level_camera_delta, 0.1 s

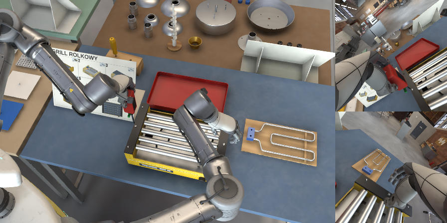R 179 1099 601, 0 100 0, 97 0 -24, 49, tips 13 18 134, 25 83 135, 6 84 135, -11 84 131. L -188 952 677, 0 100 1, -25 1 -97, 36, tips 14 -24 134, 25 -76 135, 7 -76 136, -11 -47 60. Base. Camera 1280, -3 84 54, 100 4 0

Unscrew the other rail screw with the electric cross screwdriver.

R500499500500500500499t500500500m500500500r500500500 L500499500500500500485t500464488i498518495m500518493r500501500 B500500500
